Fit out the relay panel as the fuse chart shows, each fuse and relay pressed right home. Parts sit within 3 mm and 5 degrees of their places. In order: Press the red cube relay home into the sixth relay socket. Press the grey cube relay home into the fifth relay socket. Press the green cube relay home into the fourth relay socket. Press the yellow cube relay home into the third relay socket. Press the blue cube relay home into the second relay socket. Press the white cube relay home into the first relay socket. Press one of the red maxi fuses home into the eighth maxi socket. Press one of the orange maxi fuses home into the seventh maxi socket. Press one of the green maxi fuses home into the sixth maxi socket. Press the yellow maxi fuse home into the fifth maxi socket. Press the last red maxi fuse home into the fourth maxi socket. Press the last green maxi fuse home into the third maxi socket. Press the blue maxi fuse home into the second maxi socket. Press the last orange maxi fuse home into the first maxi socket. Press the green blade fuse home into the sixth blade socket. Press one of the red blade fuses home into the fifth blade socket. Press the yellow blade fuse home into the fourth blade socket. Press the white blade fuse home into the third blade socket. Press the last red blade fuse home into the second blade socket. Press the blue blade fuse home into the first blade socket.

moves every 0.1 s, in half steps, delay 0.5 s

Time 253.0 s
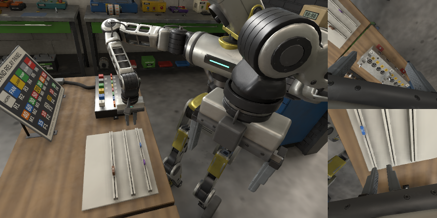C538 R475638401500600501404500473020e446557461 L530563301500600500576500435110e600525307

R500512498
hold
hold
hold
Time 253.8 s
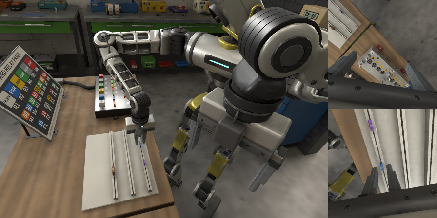C538 R485646384500600500404500473020e446562437 L530563301500600500576500435110e600525307

R500514500
R500506500
R500502500
R500502500500500500480
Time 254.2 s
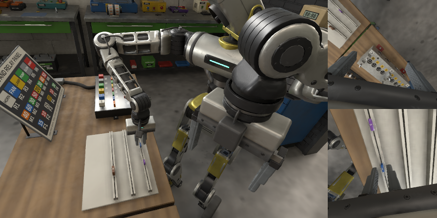C538 R486648384500600500404500473020e446563437 L530563301500600500576500435110e600525307

hold
hold
hold
hold
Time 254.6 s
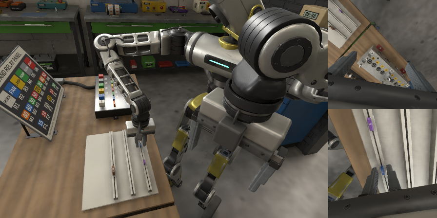C538 R486651384500600500404500473020e446565436 L530563301500600500576500435110e600525307

hold
R500484500
R495464505
R478446525
R459438549
R442454579e501466619 Le502500500
R431476601e516482646
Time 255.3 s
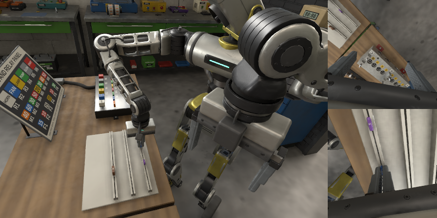C538 R486651384500600500404500473004e446565436 L530563301500600500576500435110e600525307

R431490613e536500657
R438498621e559510656
R450502624
R460502628
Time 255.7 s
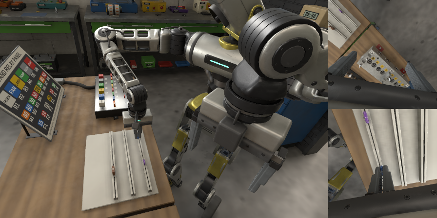C538 R481640390500600500404500473004e445559447 L530563301500600500576500435110e600525307

R471502621
R481506608e606516594
R489510589
R494512568
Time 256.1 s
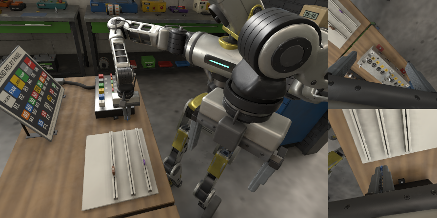C538 R466637414501600499404500473004e453558481 L530563301500600500576500435110e600525307

R498516542
R499516518
R499510506
hold
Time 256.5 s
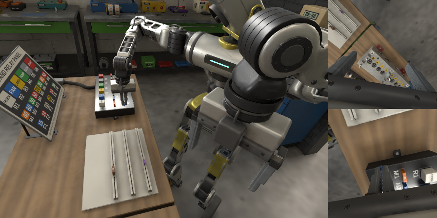C538 R460637441500600499404500473004e476561508 L530563301500600500576500435110e600525307

hold
hold
R500504498
R500508498
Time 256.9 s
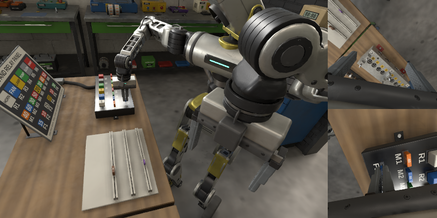C538 R459640451500600500404500473004e485561513 L530563301500600500576500435110e600525307

R500508498
R500508500
R500512500
R500514500
R500516500
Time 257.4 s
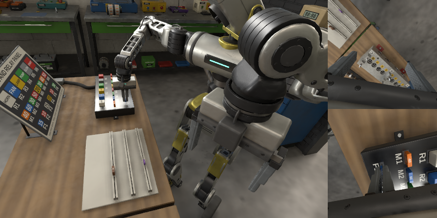C538 R459641451500600500404500473004e485561513 L530563301500600500576500435110e600525307

R500518500
R500516500
hold
R500506500
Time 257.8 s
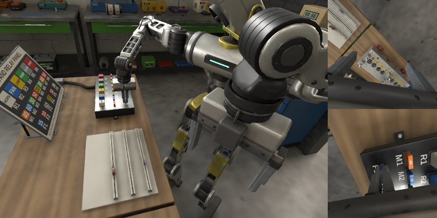C538 R459643451500600500404500473004e484561513 L530563301500600500576500435110e600525307

R500502500
hold
hold
R500500500500500500516
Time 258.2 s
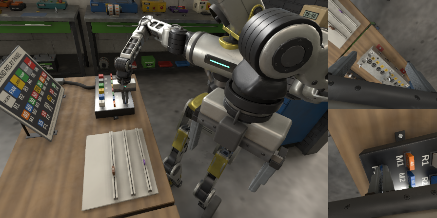C538 R459644451500600500404500473004e483561512 L530563301500600500576500435110e600525307

hold
hold
hold
R500498500
R500494500
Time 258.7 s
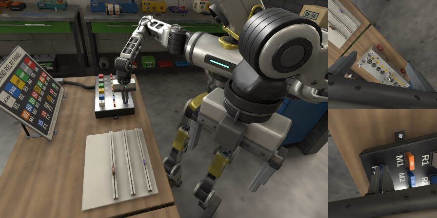C538 R459644451500600500404500473004e483561512 L530563301500600500576500435110e600525307

R500484500
R500468500e517506508
R496440501e526508514
R490414503e526504514
R476398511e521508509
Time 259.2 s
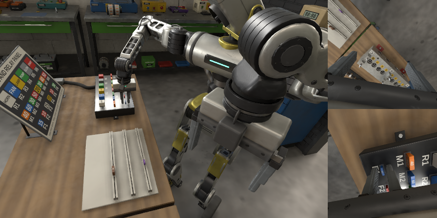C538 R459644451500600500404500473020e483561512 L530563301500600500576500435110e600525307

R463390519500500500540e512508504
R452402524500500500540e496502497
R448418523500500498540e481500491
R452436522500500498540
